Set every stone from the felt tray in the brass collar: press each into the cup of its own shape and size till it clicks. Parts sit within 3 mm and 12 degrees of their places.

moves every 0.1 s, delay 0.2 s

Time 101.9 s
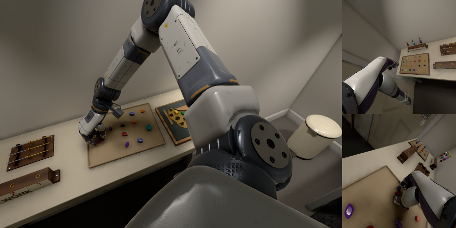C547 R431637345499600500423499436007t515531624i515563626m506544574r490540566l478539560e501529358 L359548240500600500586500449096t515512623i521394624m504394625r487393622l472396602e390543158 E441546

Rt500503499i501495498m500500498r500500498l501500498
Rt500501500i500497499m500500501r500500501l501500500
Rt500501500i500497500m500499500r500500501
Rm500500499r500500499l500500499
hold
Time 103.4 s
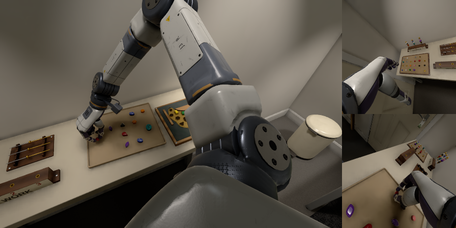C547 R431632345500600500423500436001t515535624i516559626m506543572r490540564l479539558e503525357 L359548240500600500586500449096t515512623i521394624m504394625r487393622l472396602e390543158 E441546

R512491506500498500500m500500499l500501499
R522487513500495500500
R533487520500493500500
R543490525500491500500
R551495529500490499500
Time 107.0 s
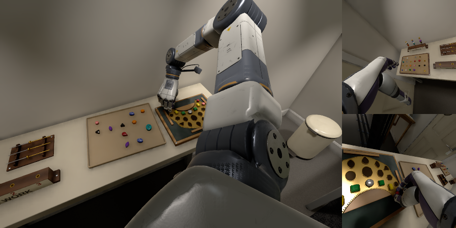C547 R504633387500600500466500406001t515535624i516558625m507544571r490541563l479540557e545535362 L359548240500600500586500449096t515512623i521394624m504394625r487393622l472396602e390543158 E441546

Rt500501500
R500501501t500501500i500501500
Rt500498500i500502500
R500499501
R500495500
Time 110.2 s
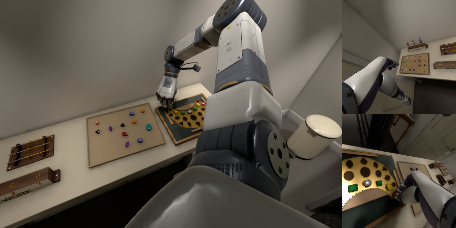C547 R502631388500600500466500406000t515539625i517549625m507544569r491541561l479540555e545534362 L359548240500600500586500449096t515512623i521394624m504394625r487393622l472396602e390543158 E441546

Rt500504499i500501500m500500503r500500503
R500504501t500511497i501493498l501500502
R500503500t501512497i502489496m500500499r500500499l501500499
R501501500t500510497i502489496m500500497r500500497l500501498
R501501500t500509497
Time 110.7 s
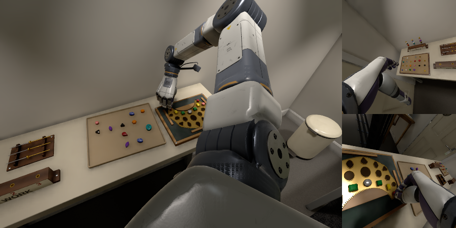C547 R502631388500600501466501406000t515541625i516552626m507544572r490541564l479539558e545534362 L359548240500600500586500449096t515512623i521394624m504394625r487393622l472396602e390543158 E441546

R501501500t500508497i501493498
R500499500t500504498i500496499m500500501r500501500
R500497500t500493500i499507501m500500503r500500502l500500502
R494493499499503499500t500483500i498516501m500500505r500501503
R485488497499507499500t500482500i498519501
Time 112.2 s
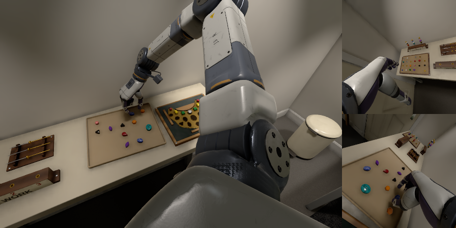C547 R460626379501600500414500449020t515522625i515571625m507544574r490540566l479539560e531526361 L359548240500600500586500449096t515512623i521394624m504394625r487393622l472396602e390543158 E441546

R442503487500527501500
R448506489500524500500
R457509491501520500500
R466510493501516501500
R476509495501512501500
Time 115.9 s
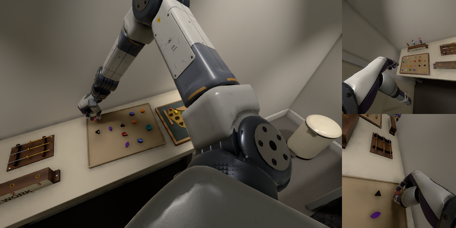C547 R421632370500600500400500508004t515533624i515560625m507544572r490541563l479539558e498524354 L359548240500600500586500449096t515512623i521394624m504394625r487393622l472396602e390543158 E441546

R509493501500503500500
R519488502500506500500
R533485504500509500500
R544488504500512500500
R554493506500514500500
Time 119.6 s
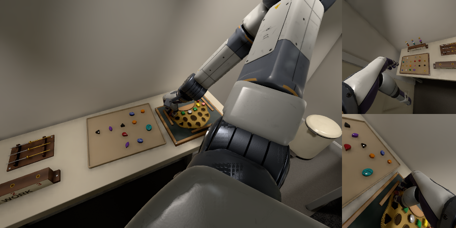C547 R503633379500600500435500576004t515533624i516560625m507544572r490541563l479539558e566518348 L359548240500600500586500449096t515512623i521394624m504394625r487393622l472396602e390543158 E441546

R500500500t501502500i500499500
Rt500501500
R500499500t500499500i500501500
R500498500t500497500i500502500
R500494500
R500490500i500502500
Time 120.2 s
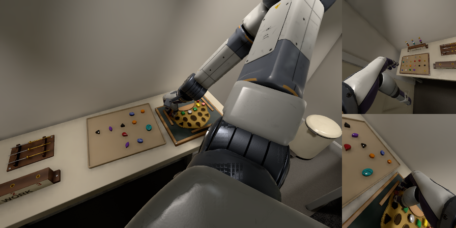C547 R503633379500600500435500576005t515532624i515561626m507544572r490541563l479539558e566518348 L359548240500600500586500449096t515512623i521394624m504394625r487393622l472396602e390543157 E441546

R500491501m500500501r500500501l500500501
R500494501t500499500m500500502r500500502
R501498501l500500502
hold
Rm499500501r500499501
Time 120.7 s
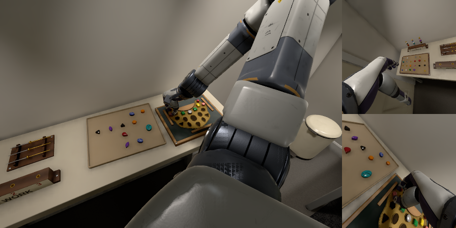C547 R504629380500600500435500576008t515530624i516564625m507544573r490541565l479539558e565515346 L359548240500600500586500449096t515512623i521394624m504394625r487393622l472396602e390543158 E441546

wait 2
Rt500505500i500495500
hold
Rt500505500i500494500
Rt500504500i501494500
Rt500504500i501494500
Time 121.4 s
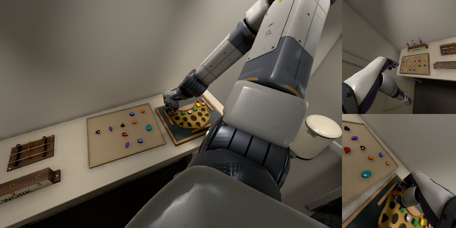C547 R504629380500600500435500576004t515533624i516560626m506543574r490540566l479539560e565514346 L359548240500600500586500449096t515512623i521394624m504394625r487393622l472396602e390543157 E441546

Rt500504500i501494500
Rt500504500i500495499
Rt500504500
R500503500t500505500
R500508500t500504498i501495498
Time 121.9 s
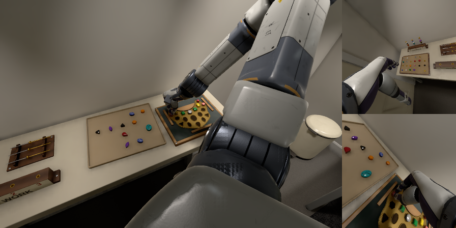C547 R504630380500600500435500576000t515539624i517552626m506544574r490540566l479539560e565514346 L359548240500600500586500449096t515512623i521394624m504394625r487393622l472396602e390543157 E441546

R500512500t500504498i501494498m500500497r500501498l500500498
R500514500t501506498i502492498r500500497
R501516499t501507498i501492498m500500497l501500497
Rm500500497r500500497
Rl500501498
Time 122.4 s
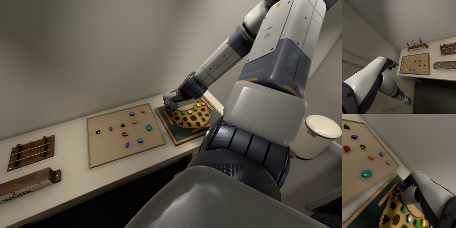C547 R503632381500600501435499576000t515539624i517551625m506544572r490540564l479539558e566518348 L359548240500600500586500449096t515512623i521394624m504394625r487393622l472396602e390544158 E441546

hold
hold
R502505499r500501499
R502496499t501502499i500500499m500500501r500501500
R499491498499496500500t501490500i499512501m500500503r500500502l500500502
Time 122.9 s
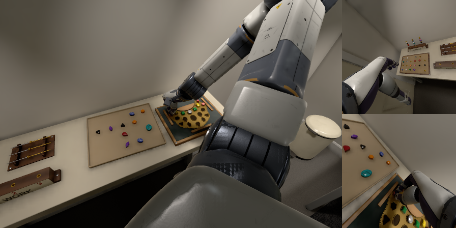C547 R503632381500600501435499576000t514539624i517550625m506544569r490540561l479540556e566518349 L359549240500600500586500449096t515512623i521394624m504394625r487393622l472396602e390544159 E441546

R496487495500491500500t500482500i498520501m500500505r500499505l500500503
R493487491500485500500i498519500m500499503l500500502
R490491488500480500500i499512499m500500502l500500502
R487497487500475500500
R486500487500472500500l501499501
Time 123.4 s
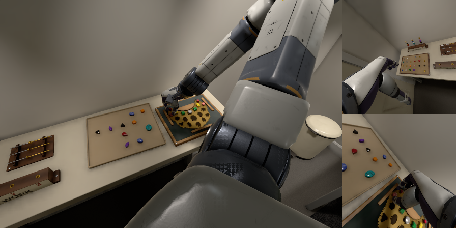C547 R502627378500600500427500569015t515525624i515567626m506543573r491540565l478540558e566513345 L359548240500600500586500449096t515512623i521394624m504394625r487393622l472396602e390543158 E441546

R485500486500470500500
R485500485500470500500
R485500484499470501500
R485500484499470501500e496512508
R485500485500470500500e496511508
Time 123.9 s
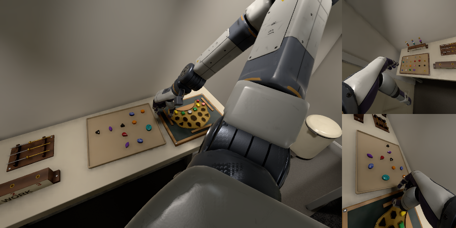C547 R495626371501600501404500527021t515521624i515572625m506544574r491540566l479539559e565514346 L359548240500600500586500449096t515512623i521394624m504394625r487393622l472396602e390543157 E441546

R485501485500470500500e493512510
R485500485500470500500e491512511
R485500484499470500500
R485500484499470500500
R485500485500471500500
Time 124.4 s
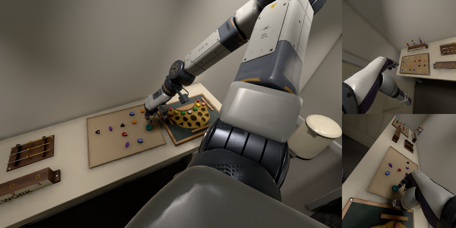C547 R488626363500600500403500475021t515521624i515572625m506544574r491540566l479539559e562520350 L359548240500600500586500449096t515512623i521394624m504394625r487393622l472396602e390543158 E441546

R485500485500471500500
R485500484500470500500
R485500484499470500500
R485501485499471500500
R486504487500474500500
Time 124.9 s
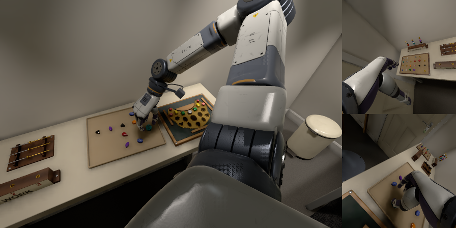C547 R480626355500600500429501430021t515521624i515572625m506544574r491540566l479539559e555527357 L359548240500600500586500449096t515512623i521394624m504394625r487393622l472396602e390543158 E441546

R488507488500477501500
R490509489500481501500
R493509492499485500500
R495508495500490500500
R497507497500494500500
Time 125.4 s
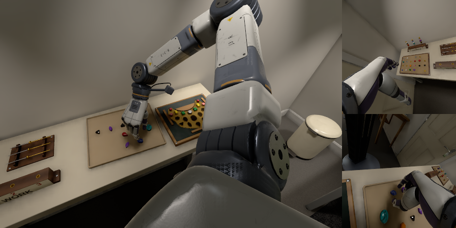C547 R474629348500600500465500406021t515521624i515572625m506544574r491540566l479539559e541530361 L359548240500600500586500449096t515512623i521394624m504394625r487393622l472396602e390543158 E441546

R498505498500497500500
R499503499
hold
R500501500
hold
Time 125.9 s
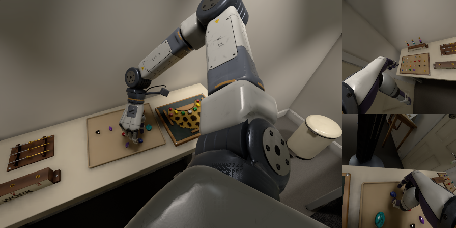C547 R472632347501600500475500403021t515521624i515572625m506544574r491540566l479539559e534531362 L359548240500600500586500449096t515512623i521394624m504394625r487393622l472396602e390543158 E441546

hold
hold
R500507500500498500500t500511500i500490500
R500513500500496500500
R500515500t500503500i500499500
R500511500t500502500i500499500m500500499r500500499l500500499
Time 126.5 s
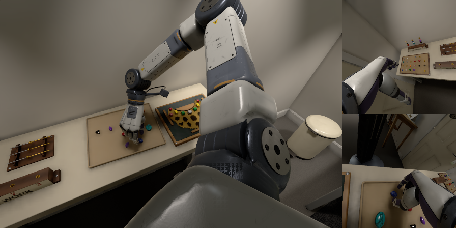C547 R472634347500600500477500403014t515526625i515567625m506543574r491540566l479539559e533531363 L359548240500600500586500449096t515512623i521394624m504394625r487393622l472396602e390543158 E441546

Ri500499500m500500501r499500500l500500501
R500501500i500496500m500500499r500500499l500500499
Rm500500498r500501499
Rt500502499i500497499r500501498
Rt500502500i500498500m500500501r500500501l500500501
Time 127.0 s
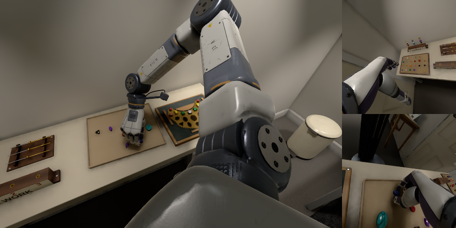C547 R472637347500600500479500402008t515530625i515563625m506543573r490540565l479539559e531533363 L359548240500600500586500449096t515512623i521394624m504394625r487393622l472396602e390543158 E441546

Rm500500501r500500501l500500501
Rt500502500i500499500r499500500l500501500
Rt500503499i500498499m500500499r500500498l500500499
Ri500497499l500500498
Rm500500498
R500498500
R500494500
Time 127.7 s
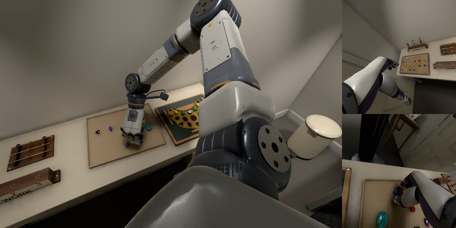C547 R472637347500600500479500402006t515532624i515562625m506543572r490540564l478539558e531533363 L359548240500600500586500449096t515512623i521394624m504394625r487393622l472396602e390543158 E441546

R500487500i500498500
R500483500
R500488500
hold
hold
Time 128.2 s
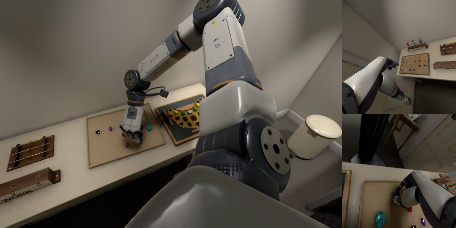C547 R472633347500600500479500402006t515532624i515562625m506544571r490540564l478539557e533531362 L359548240500600500586500449096t515512623i521394624m504394625r487393622l472396602e390543157 E441546

R500500500
hold
R504496502500502500500
R511490506500506500500
R521487512500511500500
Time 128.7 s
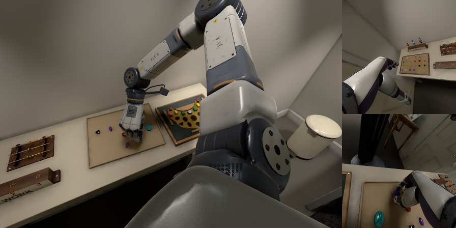C547 R472632347500600500479500402006t515532624i515562626m506544571r490540564l478539557e533530362 L359548240500600500586500449096t515512623i521394624m504394625r487393622l472396602e390543157 E441546

R530487518500515500500
R537491521500518500500e550498487
R540496522500520500500e541489484
R542499523500523500500e533482482
R546500526500525499500
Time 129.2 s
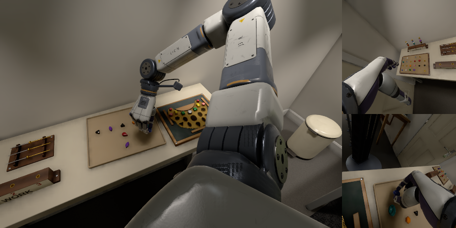C547 R483626353500600500459500409006t515532624i515562626m506543571r490540564l478539557e551530359 L359548240500600500586500449096t515512623i521394624m504394625r487393622l472396602e390543157 E441546

R550500528500525499500
R548500527501524499500
R543501524501522499500
R534503518500517499500
R526505514500513500500
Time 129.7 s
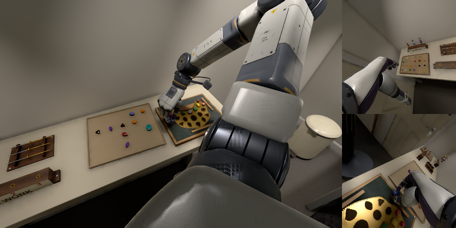C547 R506626366500600500426499433006t515532624i515562626m506543571r490540564l478539557e566521349 L359548240500600500586500449096t515512623i521394624m504394625r487393622l472396602e390543157 E441546

R517506510500509500500
R511506506500506499500
R506505504
R503504502
hold
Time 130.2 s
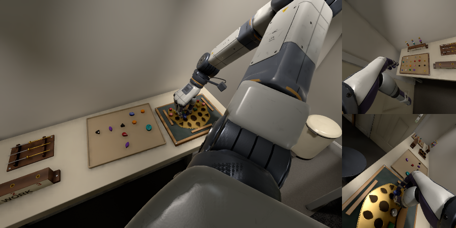C547 R518628373500600500413500451006t515532624i515562626m506543571r490540564l478539557e570520346 L359548240500600500586500449096t515512623i521394624m504394625r487393622l472396602e390543157 E441546

hold
hold
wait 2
R501503500500505500500
R501506500500509500500
R500507499500508500500
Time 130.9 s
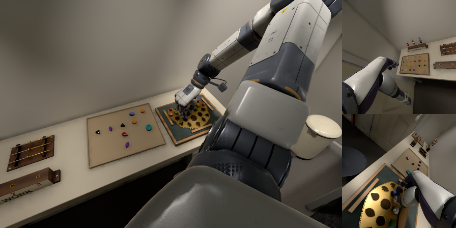C547 R519629373500600500413500451006t515532624i515562626m506543571r490540564l478539557e570520347 L359548240500600500586500449096t515512623i521394624m504394625r487393622l472396602e390543157 E441546

R500507499
R500506500
R500505501
hold
hold
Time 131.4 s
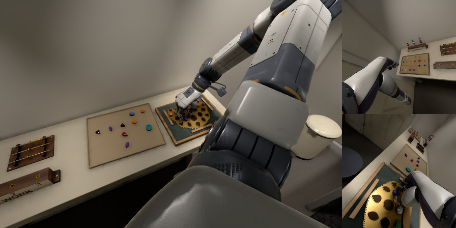C547 R519632373500600499409500459006t515532624i515562626m506543571r490540564l478539557e571521347 L359548240500600500586500449096t515512623i521394624m504394625r487393622l472396602e390543158 E441546

hold
Rt500501500i500499500
R500500500t501500500i500499500
Rt500498500i500502500
R500498500t500497500i500503500
R500494500
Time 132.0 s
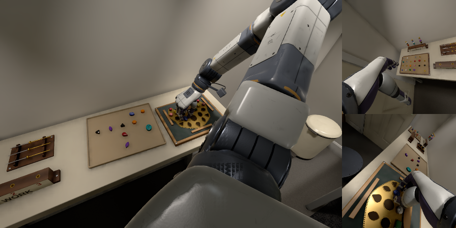C547 R519633373500600500409500459006t515531624i515562626m506543571r490540564l478539557e571522347 L359548240500600500586500449096t515512623i521394624m504394625r487393622l472396602e390543157 E441546

R499490500t500499500i500503500m500500501
R499491501m500500502r500500501l500500501
R500494501m500500502r500500502l500500502
Rt500499500i499500500m500500502
hold
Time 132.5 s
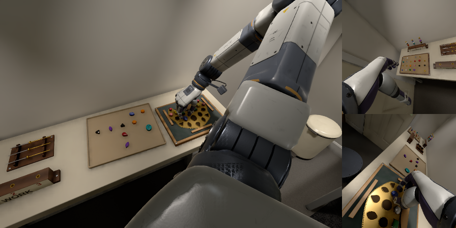C547 R519630374500600500409500459011t515529624i516565626m506543572r490540564l478539558e571519346 L359548240500600500586500449096t515512623i521394624m504394625r487393622l472396602e390543158 E441546

hold
Rt500505500i500494500r500500501l501500501
Ri501494500
Ri501493500
Rt500504500i501493500
Rt500504500i500494500
